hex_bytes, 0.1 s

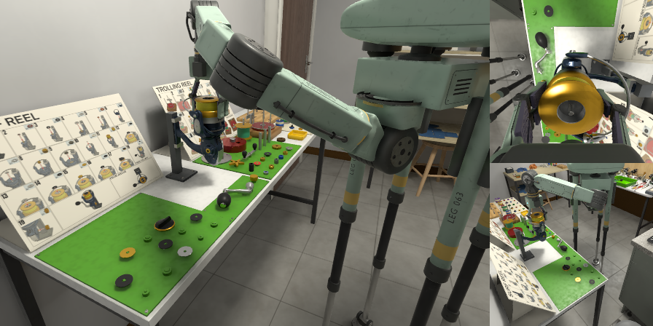R -103 197 820, 0 100 0, -90 0 44, 81. Base. Camera 431, 0 41 91, 100 -1 0

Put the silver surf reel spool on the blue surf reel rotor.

80080180B800800800631800800800
